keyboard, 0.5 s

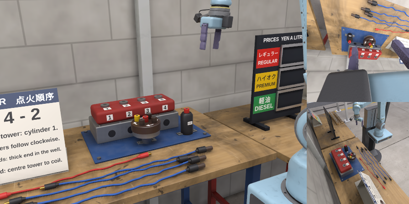R 202 89 906, -11 99 -1, -66 -8 -75, 72. Base. Camera 489, -1 29 96, 100 4 0

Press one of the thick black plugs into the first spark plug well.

> d1 f1 k1 q10 l1
